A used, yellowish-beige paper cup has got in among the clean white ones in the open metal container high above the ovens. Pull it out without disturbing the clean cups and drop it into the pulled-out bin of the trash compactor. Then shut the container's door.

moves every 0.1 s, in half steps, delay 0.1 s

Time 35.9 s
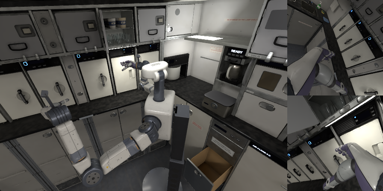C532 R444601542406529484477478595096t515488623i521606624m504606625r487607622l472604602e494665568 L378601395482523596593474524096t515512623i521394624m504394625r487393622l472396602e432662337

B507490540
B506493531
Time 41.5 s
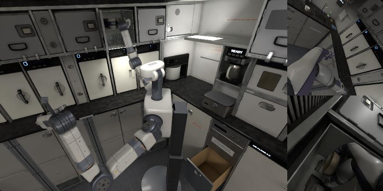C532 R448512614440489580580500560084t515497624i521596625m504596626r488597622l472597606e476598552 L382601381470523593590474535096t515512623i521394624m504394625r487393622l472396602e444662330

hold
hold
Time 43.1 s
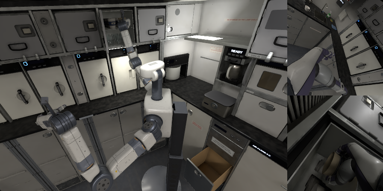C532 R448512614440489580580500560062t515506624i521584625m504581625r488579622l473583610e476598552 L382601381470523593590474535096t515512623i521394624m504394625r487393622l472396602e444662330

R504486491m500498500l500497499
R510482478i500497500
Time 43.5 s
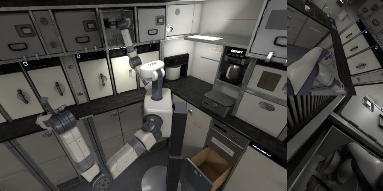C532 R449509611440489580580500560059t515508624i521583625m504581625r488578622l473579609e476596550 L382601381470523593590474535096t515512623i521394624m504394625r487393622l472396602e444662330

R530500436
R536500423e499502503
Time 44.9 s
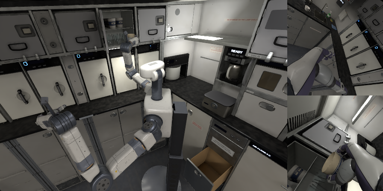C532 R470544573465485592594497535057t515508624i521582625m504580625r488577622l472578609e464626559 L382601381471523593590474535096t515512623i521394624m504394625r487393622l472396602e444662330

R507614508496522498500e475620494
R508614509496522498500e482626485
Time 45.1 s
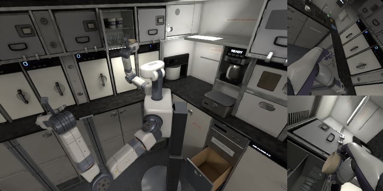C532 R472559574474486596597497526057t515509624i521582625m504580625r488577622l472578609e461637559 L382601381470523593590474535096t515512623i521394624m504394625r487393622l472396602e444662330

R509614508496522498500e490626478
R509614508495522496500e495632468
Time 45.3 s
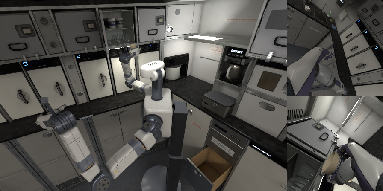C532 R473570575481487597598496519057t515509624i521582625m504579625r488577622l472578609e460650558 L382601381470523593590474535096t515512623i521394624m504394625r487393622l472396602e444662330

R511614507495522496500e499634454
R512612509495520496500e503634442
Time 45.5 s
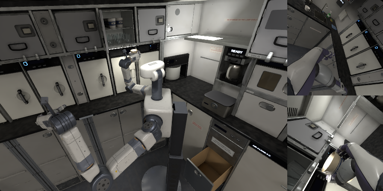C532 R474582576487488599599495512057t515509624i521582625m504579625r488577622l472578609e459664555 L382601381470523593590474535096t515512623i521394624m504394625r487393622l472396602e444662330

R514614508495520496500e520630442
R516612507495520496500e533624441
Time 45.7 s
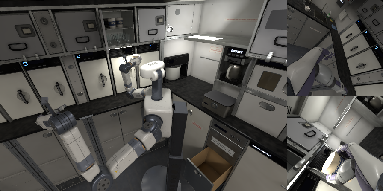C532 R476594577494490599600494505057t515509624i521582625m504579625r488577622l472578609e460677550 L382601381470523593590474535096t515512623i521394624m504394625r487393622l472396602e444662330

R517610506496520493500e555612456
R520612507496520493500 L502508499
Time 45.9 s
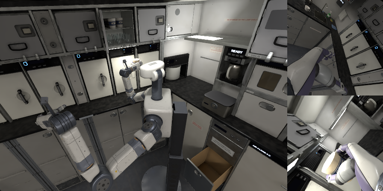C532 R478605577501491600600492499057t515509624i521582625m504579625r488577622l472578609e463690544 L382601381471523593590474535096t515512623i521394624m504394625r487393622l472396602e444662330

R522612506496518493500e577598462 L503524501
R525612506493518492500e573594443 L501544502
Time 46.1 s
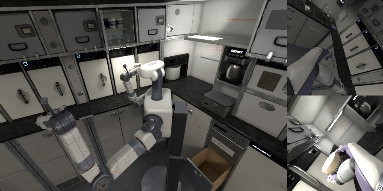C532 R480616578507492599599489492056t515509624i521581625m504579625r488577622l472578609e471701541 L382602381470523593590474535096t515512623i521394624m504394625r487393622l472396602e445662329

R525612504493516492500 L497558499
R524602502495514491500e583570444 L498562497
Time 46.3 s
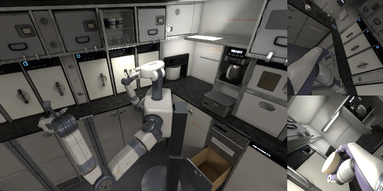C532 R483628578513494599598486486056t515509624i521581625m504579625r488577622l472578609e478711535 L382607381470523593590474535096t515512623i521394624m504394625r487393622l472396602e446666329

R525590504496512493500e569558436 L500560500
R524574505497510495500e555542443 L503552501
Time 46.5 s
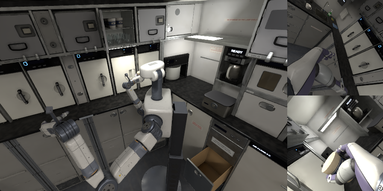C532 R485638578517494598597483482056t515509624i521581625m504579625r488577622l472578609e487719530 L382613381470523593590474535096t515512623i521394624m504394625r487393622l472396602e449671328

R519556505497506495500 L500542500
R511534503498504497500 L500528500
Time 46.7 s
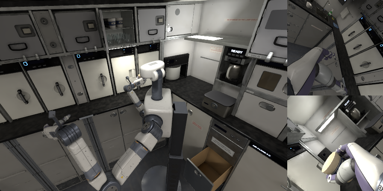C532 R488645579520494598596481479056t515509624i521581625m504579625r488577622l472578609e494723524 L382619381470523593590474535096t515512623i521394624m504394625r487393622l472396602e452675327

R505516501 L498514501
hold
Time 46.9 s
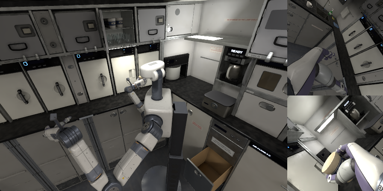C532 R489648579521495598595480478056t515509624i521581625m504579625r488577622l472578609e498725521 L382621381470523593590474535096t515512623i521394624m504394625r487393622l472396602e453678327

hold
hold
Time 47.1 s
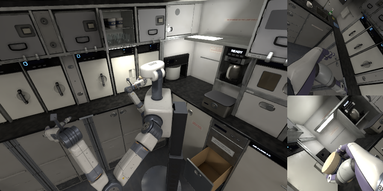C532 R489648579521495598595480478056t515509624i521581625m504579625r488577622l472578609e498725521 L382621381470523593590474535096t515512623i521394624m504394625r487393622l472396602e454678327

hold
B500500497
B500500491
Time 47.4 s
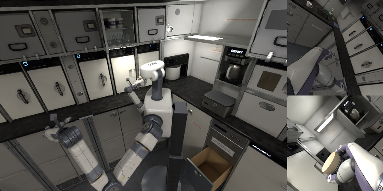C532 R489648579521495598595480478056t515509624i521581625m504579625r488577622l472578609e498725521 L382621381471523593590474535096t515512623i521394624m504394625r487393622l472396602e454678327

B500500483
B500500476
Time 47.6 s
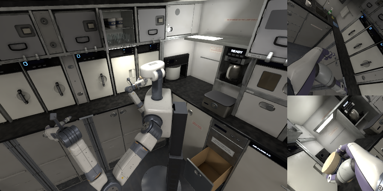C532 R492648580523495597595480477056t515509624i521581625m504579625r488577622l472578609e499725522 L381621383472523593590474534096t515512623i521394624m504394625r487393622l472396602e452678328

B500500470
B500500464
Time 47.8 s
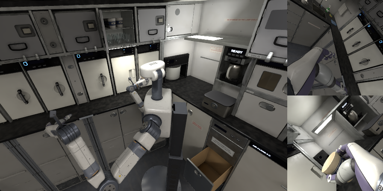C532 R497648581526495596594480473056t515509624i521581625m504579625r488577622l472578609e501725523 L379621389476523594592474530096t515512623i521394624m504394625r487393622l472396602e449678330

B500500458
B500500452
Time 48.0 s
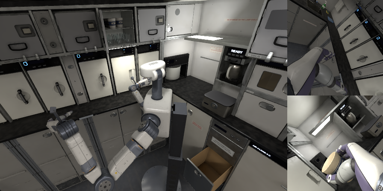C532 R505648583532495595593480468056t515509624i521581625m504579625r488577622l472578609e506725524 L376621397481523595593474525096t515512623i521394624m504394625r487393622l472396602e443678335

B500500446
B500500441
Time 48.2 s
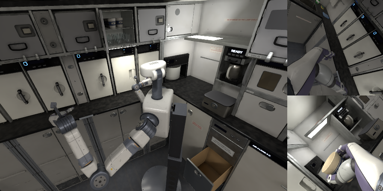C532 R515648584539495592590480461056t515509624i521581625m504579625r488577622l472578609e512725525 L374621409488523597595474518096t515512623i521394624m504394625r487393622l472396602e436678341

Rt501505500i500498500m500498500 B500500436
B500500431
